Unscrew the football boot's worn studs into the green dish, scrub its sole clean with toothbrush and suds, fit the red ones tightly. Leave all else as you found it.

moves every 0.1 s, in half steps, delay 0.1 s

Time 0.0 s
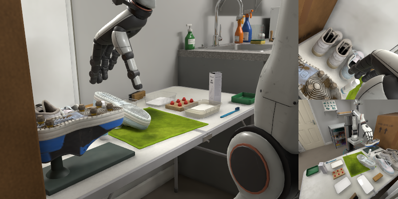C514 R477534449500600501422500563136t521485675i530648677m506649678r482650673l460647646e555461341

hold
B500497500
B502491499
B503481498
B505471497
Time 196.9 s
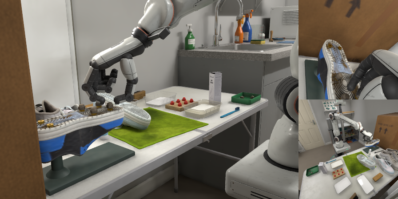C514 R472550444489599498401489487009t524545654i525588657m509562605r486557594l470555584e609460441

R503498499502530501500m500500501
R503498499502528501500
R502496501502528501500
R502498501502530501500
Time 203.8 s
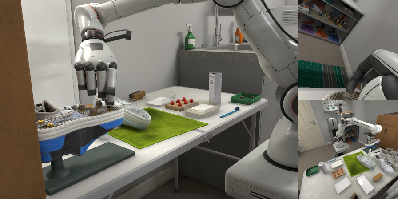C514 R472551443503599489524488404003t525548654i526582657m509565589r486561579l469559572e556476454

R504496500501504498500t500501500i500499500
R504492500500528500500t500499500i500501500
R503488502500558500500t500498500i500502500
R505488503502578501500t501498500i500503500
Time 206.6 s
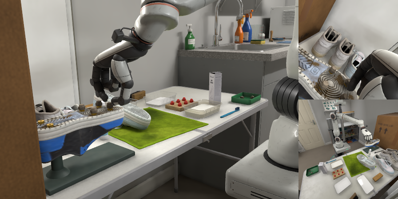C514 R473549445490599509431487571008t524545655i525588656m509562605r486557593l470556584e602460441

R502504497500586496500
R502508497500590496500
R500510496500586496500
R502510497499578497500
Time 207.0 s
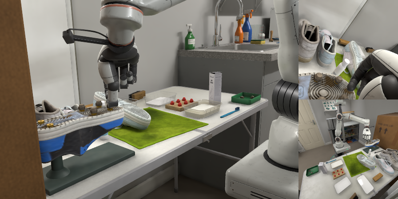C514 R473549444497599512488487598008t524545655i525588656m509562605r486557593l470556584e580464434

R502510497499550497500
R503506499499518497500
hold
hold
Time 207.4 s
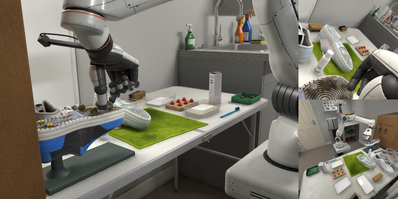C514 R474551444502599513526487596008t524545655i525588656m509562605r486557593l470556584e566469430

hold
hold
Rt500505500i501495500
hold
Rt500504500i500495500
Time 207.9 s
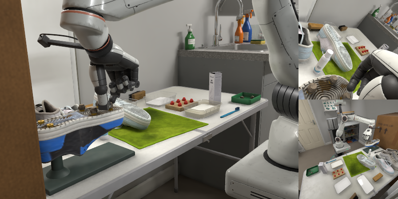C514 R474551444503599512526487596004t524548655i525585657m509562605r486557593l470556584e566469430

Rt500498499i500495500
Rt500498499i500495500
Rt500499500i500499500
Rt500503499i500499498m499500499
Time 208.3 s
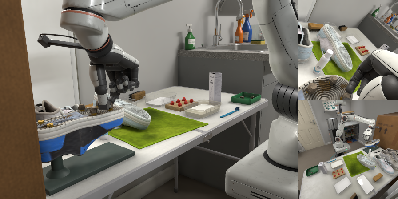C514 R474551444503599512526488596003t524547655i526581657m509562605r486557593l470556584e566469430

Rt501506498i501496497m500500496r499500496l500500497
Rt501507497i501494497m500500495l501500496
Rm500500495r500500496
R502498501500486500500m500500496r500500496l501501496
R502498501500456500500m500500496r500501496
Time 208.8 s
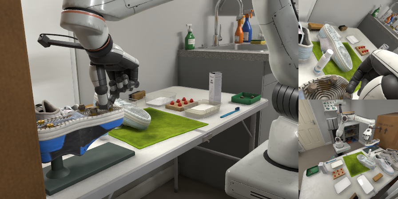C514 R474551444503599512526488596002t524548654i526581656m509562600r486557589l470556581e566469430

R502498504500430500500m500500496r500501496l500501497
R502498504500416500500i501493497m500500496r500501496l500501497
R502498504500414500500m500500496r500501496l500501497
R502498504499416502500t500507498m500500496r500501496l500501497
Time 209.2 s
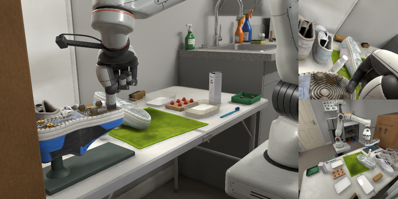C514 R473551444497599512472487595002t525549654i526581656m509563594r486558584l470558576e587462436

R501498505499418502500
R501498503499420502500m500501497r499502498l500501498
R502500504499420502500
R502500504499432502500
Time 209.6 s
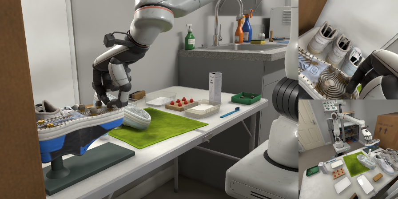C514 R473551444491599508421488561002t524549655i526581657m509563590r486559580l469559573e606460442

R502500504499444502500r500502499
R501500503497456501500
R501500503497462501500
R502500501499468502500
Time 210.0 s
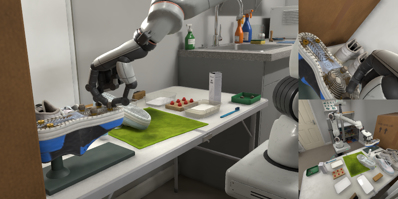C514 R473551444489599504405488528002t524549655i526581657m509564589r486561579l469559572e611460442

R502500501499470502500
R502500501499472502500
R501500503499474502500
R501500503498472499500
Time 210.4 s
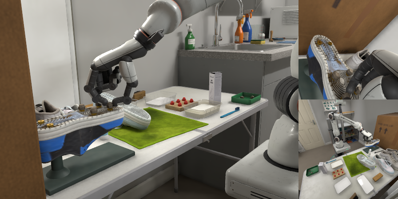C514 R472551444488599502401488504002t524549655i526581657m509564589r486561579l469559572e612460441

R502500501498470499500
R502500501497468501500
R500500500497464501500
R500500500498456499500
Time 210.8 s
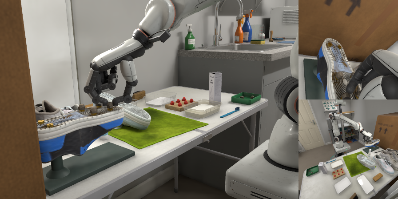C514 R472551444488599499402488482002t524549655i526581657m509564589r486561579l469559572e609460441

R500500500498450499500
R500500500497446501500
R500500500497438501500
R500500500498428499500
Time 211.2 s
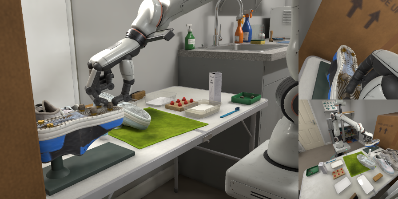C514 R472551444489599495415488449002t524549655i526581657m509564589r486561579l469559572e599460443

R500500500499418497500
R500500500499416497500
R500500500498418496500
R500500500498438496500
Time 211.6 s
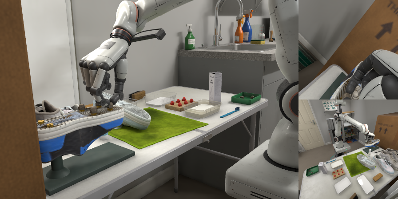C514 R472551443494599490464489407002t524549655i526581657m509564589r486561579l469559572e574466451

R502502501498470496500
hold
hold
R503500499501500498500
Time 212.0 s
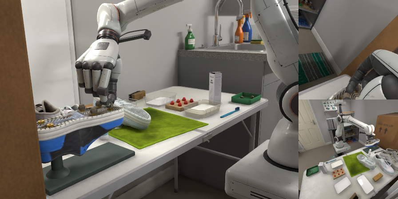C514 R472551443497599488484488402002t524549655i526581657m509564589r486561579l469559572e569468453

R503498499
R503496502
R503492502
R504488500
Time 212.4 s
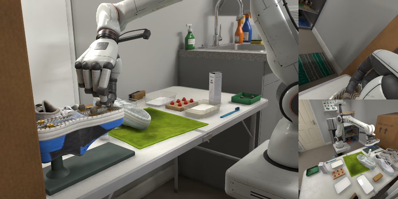C514 R472551443498599488484488402002t524549655i526581657m509564589r486561579l469559572e569468453

R505474503
R509452508500502500500
R527450526500514500500
R559470557503530499500t502507497
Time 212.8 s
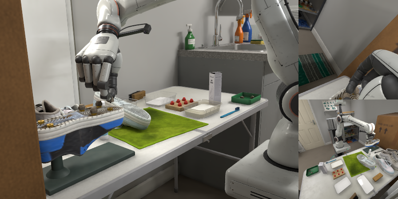C514 R472545444498599489484488402002t524549655i526581657m509564589r486561579l469559572e570467453

R581490582503540499500
R589496589503544499500
R587500588501546498500
R587500588501546498500
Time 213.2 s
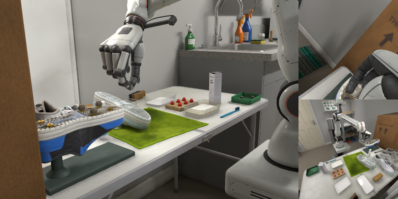C514 R488542460495599491457489410002t525549655i526581657m509564589r486561579l469559572e589462450

R587500588504544498500
R587500588505544496500
R586500590505546496500
R586500590503546495500
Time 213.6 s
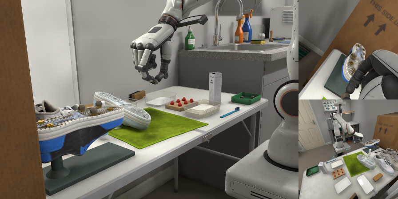C514 R506542479492599493429490430002t525549655i526581657m509564589r486561579l469559572e604460441

R587500588503544495500
R588502591503544495500
R584502589503544495500
R584500589504544493500
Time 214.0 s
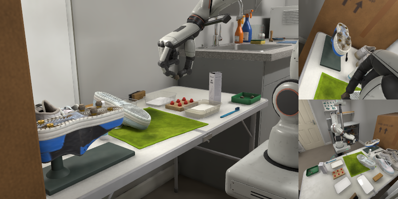C514 R525542498492600496409491459002t525549655i526581657m509564589r486561579l469559572e609461432

R584500589504544493500
R585500591503546495500
R585502591501546494500
R585502591501544494500
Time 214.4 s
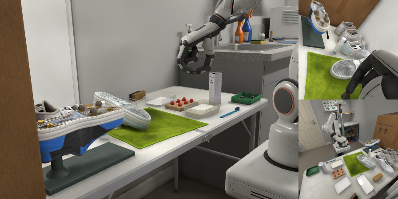C514 R546542520493600499400493496002t525549655i526581657m509564589r486561579l469559572e607461429

R583500590503544495500
R585500591503546495500
R587500592501546494500
R587500592501546494500
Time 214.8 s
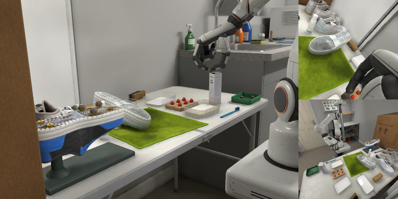C514 R562542537494600500403495525002t525549655i526581657m509564589r486561579l469559572e604461432

R583500590503546495500
R585500591503546495500
R583502590502546497500
R586502594500546496500
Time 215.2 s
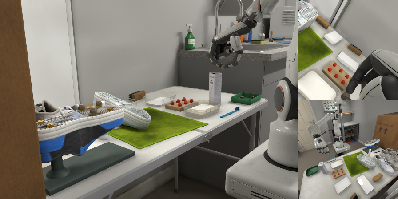C514 R581542556497600501418497557002t525549655i526581657m509564589r486561579l469559572e604460440

R585500591501546494500
R585500591503546495500
R583500590502544497500
R583502590502546497500
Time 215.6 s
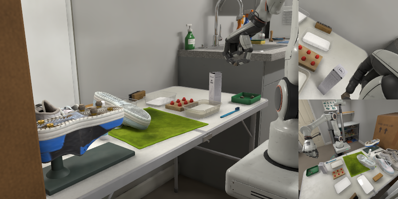C514 R600543576498600500442499582002t525549655i526581657m509564589r486561579l469559572e606461452

R577512585503544495500
R561530570503534495500
R541546548502522497500
R520556524502512497500
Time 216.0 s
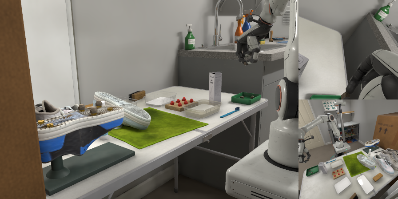C514 R617546593499600499469500595002t525549655i526581657m509564589r486561579l469559572e609463464

R508556510
R501554503
R497552501
R498546499
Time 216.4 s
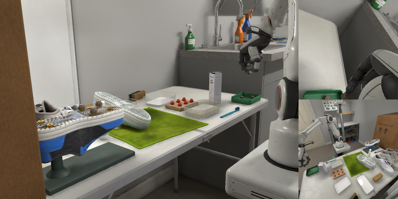C514 R620560596500600499474501597002t525549655i526581657m509564589r486561579l469559572e611465470

R498532499
R498516499
hold
hold
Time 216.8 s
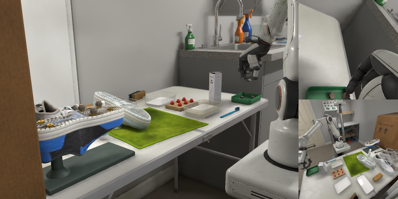C514 R620566596501600500474500597002t525549655i526581657m509564589r486561579l469559572e611466471

hold
hold
R499498497
R498498496
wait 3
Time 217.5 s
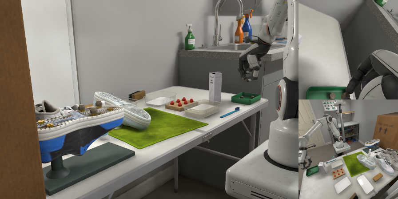C514 R620566596501600500474500597002t525549655i526581657m509564589r486561579l469559572e611465471

R480522490
R464548483
R462564482
R472564488
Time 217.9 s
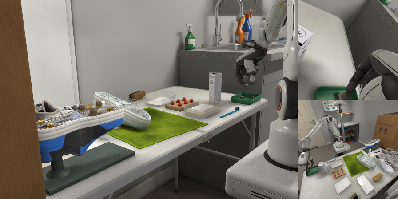C514 R615572594501600500474500597002t525549655i526581657m509564589r486561579l469559572e610465471

R482556491
R493542496
R501522498
hold
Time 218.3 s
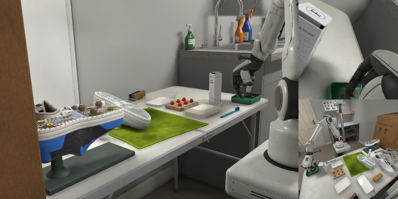C514 R612584593501600500474500597002t525549655i526581657m509564589r486561579l469559572e610467475

hold
hold
Rt500505497i501495498
Rt500502499i500498499
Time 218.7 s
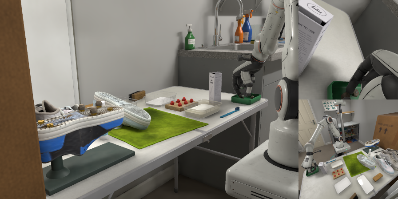C514 R612584593501600500474500597002t525549655i526581657m509564589r486561579l469559572e610467475

Rt500499500i500501500
Rt500498500i500502500
Rt500497500i500503500
Rt500496500i499505500m500499503r500499502l500499502
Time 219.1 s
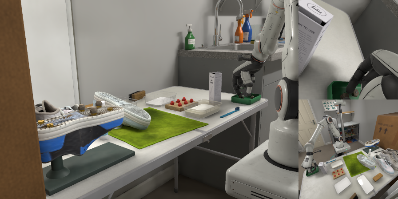C514 R612584593501600500474500597004t524548655i526582657m509564589r486561579l469559572e610467475

Ri499505500m500499508
Rt500499500m500499508r500497508l501497507
Rm500500509r500498505l501499505
Rm499500508r500496506l502497505
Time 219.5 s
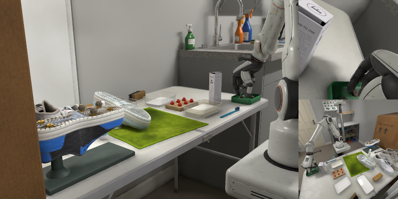C514 R612584593501600500474500597009t524545655i525588657m509562597r486558585l469556577e610467475

Rm500499505r500498505l501498504
Rm500500503
Rm500500502r500500503l500500502
Rr500501502l500501502
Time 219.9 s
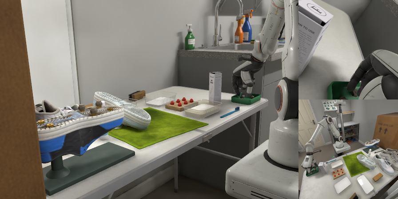C514 R612584593501600500474500597009t524545655i525588657m509561605r486556592l470555583e610467475

Rr500501502
Rr500501502l501501502
hold
R498492499
R498468499
R500440500
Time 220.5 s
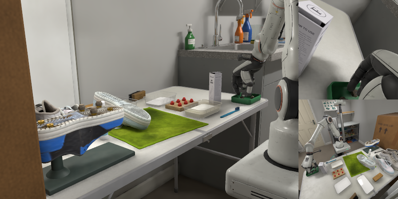C514 R612583593501600500474500597009t524545655i525588657m509561605r486557594l470556585e610467475

R501420498
R501412498
R499410497
R498412499
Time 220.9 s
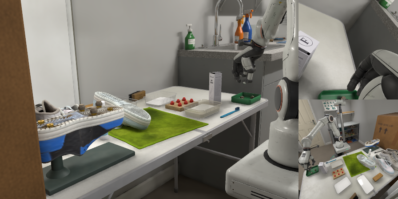C514 R612566593501600501474499597009t524545655i525588657m509561605r486557594l470556585e609464468

R498410499
R495410497
R480408495496500502500
R460416489492500502500
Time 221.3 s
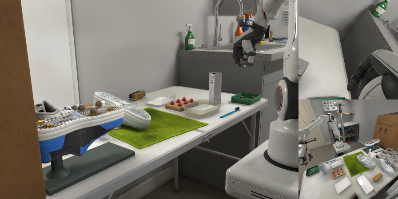C514 R610544592500600500475500597009t524545655i525588657m509561605r486557594l470556585e607462461

R430436481487498502500
R405460475483496501500
R388484469480496502500
R381498465479496504500
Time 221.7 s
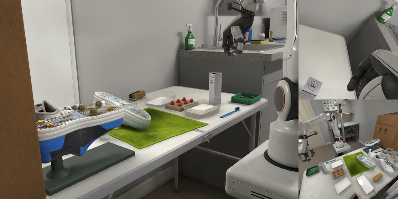C514 R594534588499600491473509596009t524545655i525588657m509561605r486557594l470556585e605462460

R384502460478498501500
R384502455479498499500
R385502451479500499500
R388502446480502497500
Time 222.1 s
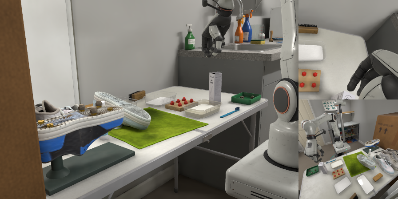C514 R566534577500597474473525593009t524545655i525588657m509561605r486557594l470556585e600463463

R389502440480504495500
R394502436481504493500
R394502431483506490500
R401502428486508489500
